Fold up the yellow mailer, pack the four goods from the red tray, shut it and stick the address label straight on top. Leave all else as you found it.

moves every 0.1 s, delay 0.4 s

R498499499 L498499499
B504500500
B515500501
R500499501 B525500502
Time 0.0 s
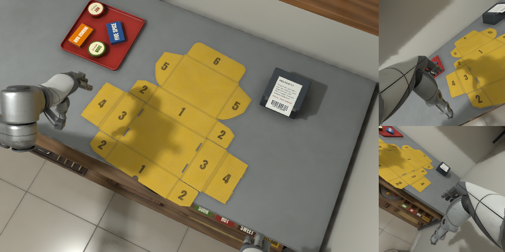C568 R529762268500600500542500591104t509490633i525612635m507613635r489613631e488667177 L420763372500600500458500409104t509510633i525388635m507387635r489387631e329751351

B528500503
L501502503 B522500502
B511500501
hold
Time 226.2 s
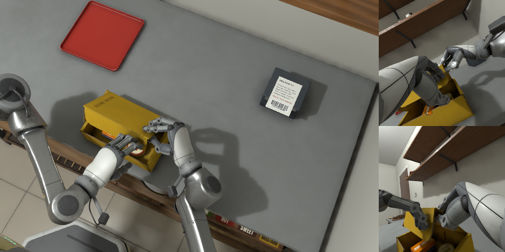C568 R470773358421536550516434573000t516532633i524548633m506549634r489549631e512766231 L458781341544577546463562431049t513482634i525416635m506418635r489417631e377751372

R494512492510498492500t495542480 L497514498497500502500m500494502e486524492
R494513492510498492500t495541480 L496511496496500503500e489519493
R495510494507499494500t495541480 L497506497496500502500m500492502e492512495
R496506496503499497500t494541481 L499502499m501491501
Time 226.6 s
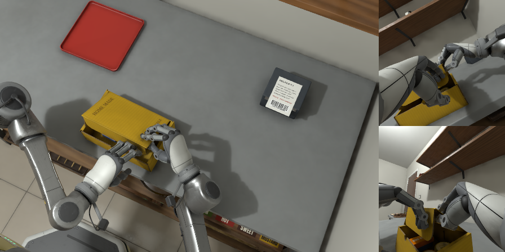C568 R468777355424536554506421561000t515531633i524547633m506549634r489549631e508772229 L457788338544577546463562431048t513482634i525416635m506419634r489416632e376757369

Rt494541481 Lm501489501
Rt494541481
Rt494541481 Lm501488501
Rt494541481 L498497501500498502500m501487501r500499499e500503498
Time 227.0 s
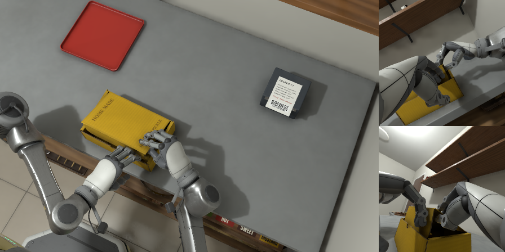C568 R467781353427536559497413550000t516532633i524548634m506549634r489549631e504777228 L456792336542580542461558428047t513482634i525416635m506421635r489416632e371766365

Rt494541481 L495493499501496505500m501486501e498516487
Rt494541481 L491483501500496507500e489531478
Rt494541480 L487469507498496508500m499489501e481539472
Rt494541480 L483467520494497508500r500500501e476536475
Rt495542480 L482477535491498507500m499500500e474519494
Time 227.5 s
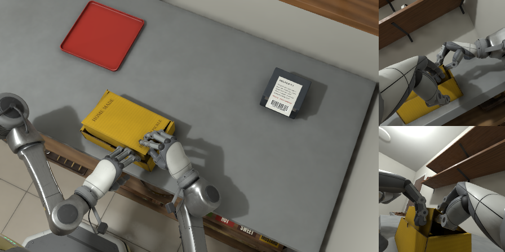C568 R467782353427535558497413549001t516532633i524548634m506549634r489549631e503777228 L455792335541581542462557428048t513482634i525416635m507420635r489416631e371767365

Rt495542480 L486492535492499505500m500507499
Rt495542480 L492506523495500503500m500509499
Rt495542480 L497511510
Rt495542480 L498506503
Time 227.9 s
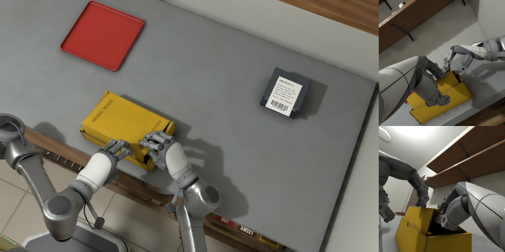C568 R466782352427535558497413549001t515531633i524548633m506549634r489549631e503777228 L450782338530587540459549423054t513482634i525416635m507407636r489415631e365781354

Rt495542480 L499501500
Rt495542480 Lm500501500
Rt495542480 Lm500502500
Rt496522493i497492496m499493496r500499500
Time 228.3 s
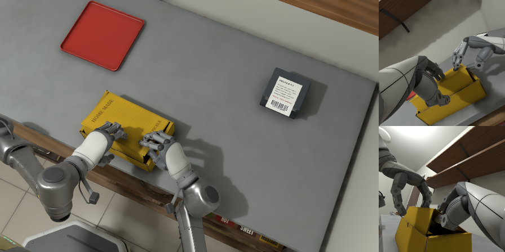C568 R466782352427536558497413549001t515531633i524548633m506549634r489549631e503777228 L446782349525591532457540419050t513482634i525416635m506415635r489415632e357783356

Rt500501500i500499500m500499500r500499500
Rt500499500i500501500m501500500r500501500
Rm502501500
Rt500501499i500501500r500502500
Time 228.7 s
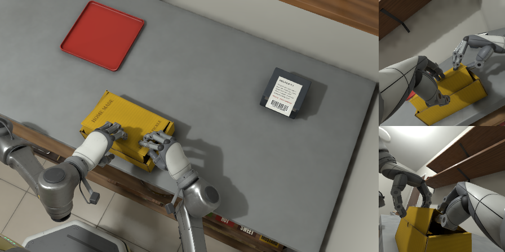C568 R466782352427536558497413549001t515531633i524547633m506549634r489549631e503777228 L446783349525591533457541419050t513482634i525416635m506415635r489415632e357783356

Rt500501499i500501500m500502499r500502500
Rt500498499i501505501m500506500r500506500
Rt500498500i500515501m500512500r500509500
Rt499496500i501523501m500517500r500519501
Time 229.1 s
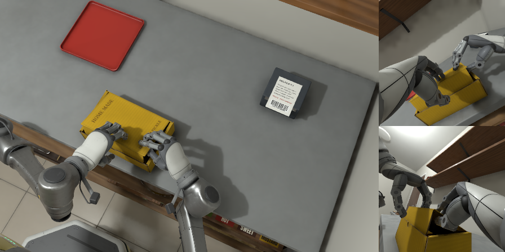C568 R466782352427536558497413550006t515528634i525549634m506550634r489550631e503777228 L446783349525591533457541419050t513482634i525416635m506416635r489415632e357783356

Rt499494500i501520500m500516501r500519501
Rt499494500i500513500m501514501
Rt499495500r499508500
Rt500498500i499502501
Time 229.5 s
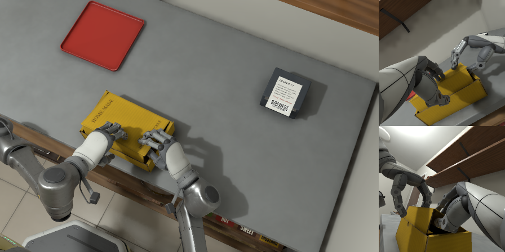C568 R466782352427536558497414550019t514523634i525558635m506559634r489558631e504777228 L446783349525591533457541419050t513482634i525416635m506416635r489415632e357783356

Rm500501501
Rt500502500
Rt500503500
hold
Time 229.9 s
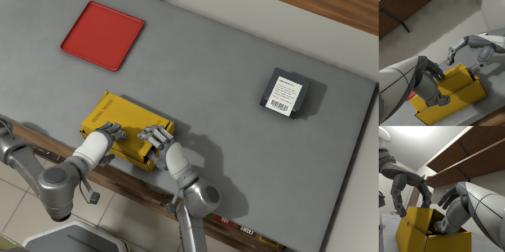C568 R466782352427536558497414550043t513516634i525575635m507575635r489575631e504776228 L446783349525591533457541419050t513482634i525416635m506416635r489415632e357783356

Rt501504501
hold
Rt501505500 Lm500502500
hold
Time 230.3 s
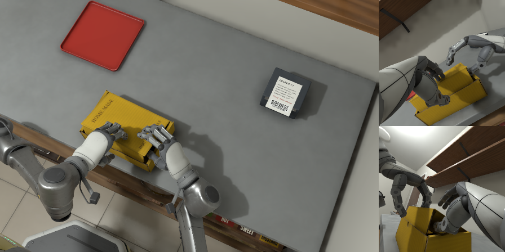C568 R466782352427536558497414550044t513516634i525576636m507576636r488577631e504776228 L446783349525591533457541419050t513482634i525416635m506416635r489415632e357783356

hold
Rt501504500
hold
hold
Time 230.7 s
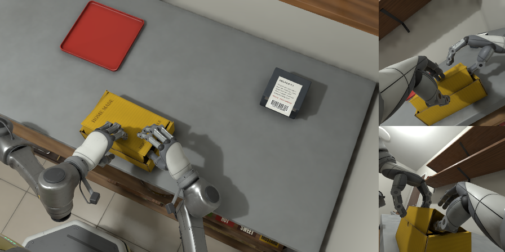C568 R466782352427536558497414550042t513518634i525576636m507576636r488577631e504776228 L446783349525591533457541419050t513482634i525416635m506416635r489415632e357783356

hold
hold
hold
R504499498
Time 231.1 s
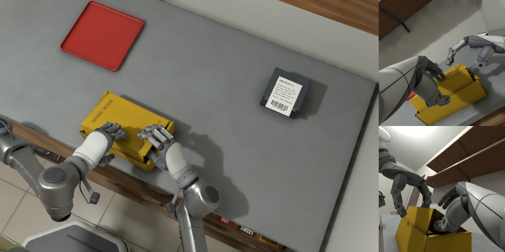C568 R466782352427536558497414550041t513519634i525576636m507576636r488577631e504776228 L446783349525591533457541419050t513482634i525416635m507416635r489415632e357783356

R514499493
R523499487t500502500
R531499483t500500499
R531497482499504501500t500499500
R525494483498510503500
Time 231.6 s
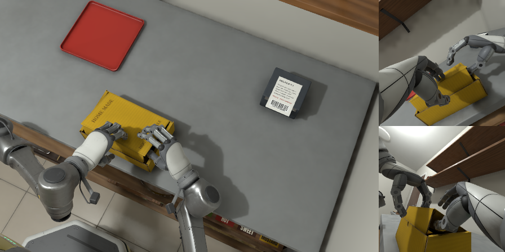C568 R467782352427536558497414550040t513520634i525576636m507576636r488577631e504776228 L446783349525591533457541419050t513482634i525416635m507416635r489415632e357783356

R517493485498515504500t500501500 L498504499m500501500
R511492489498517504500t500502500 L498512498
R508492490497518504500t500503500 L498517498
R508492491497518504500t500503500 L498518499e492504499
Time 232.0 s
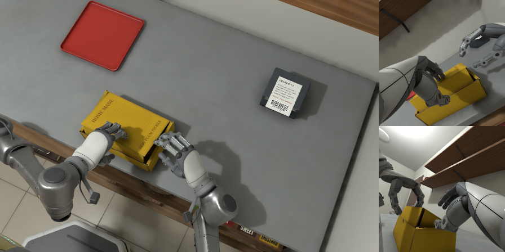C568 R480782346428536559498414551039t514521634i525576636m507576636r488577631e507771222 L447783349525591533457541419049t513482634i525416635m506416635r489415632e357783356

R508492491498518504500t500503500 L498516499e493503500
R508492491498518504500 L498514500e494503499
R507491491497518504500t500502500 L499510500
R507491491497518504500 Lm500499500
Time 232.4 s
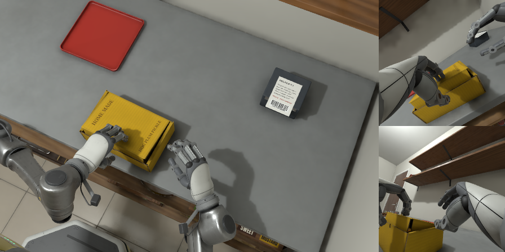C568 R487779341442535573516416553037t514522634i525576636m507576636r488577631e498774209 L446787348525591533457541419049t513482634i525416635m506417635r489415632e354785355

R507493492498516504500 L499501499
R506494494499513503500
R503495496499509501500
hold
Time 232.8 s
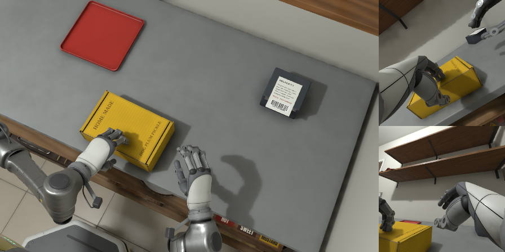C568 R492776338461536585535420550035t514525634i525576636m507576636r488577631e483782200 L446793348525591533457541419049t513482634i525416635m506418635r489415632e352786355

R499499499500501500500
Lm500499501
hold
hold
